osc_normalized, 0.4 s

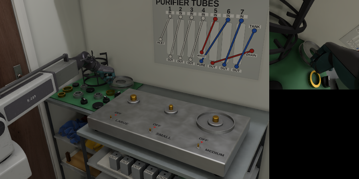R 808 66 60, 15 -6 -99, 90 -39 17, 0, tips 15 42 120, 23 54 121, 6 53 122, -9 31 75, -17 31 66. Base. Camera -281 -905 706, 73 53 -44, 56 -82 -7

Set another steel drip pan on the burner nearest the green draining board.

[-0.281, -0.310, 0.379, 0.003, 0.001, -0.315, 1.00, -0.004, -0.002, 0.006, 0.000, 0.000, 0.000, 0.000, 0.000, 0.000, 0.001, -0.008, -0.026, 0.002, -0.005, -0.036, 0.000, 0.000, 0.000]
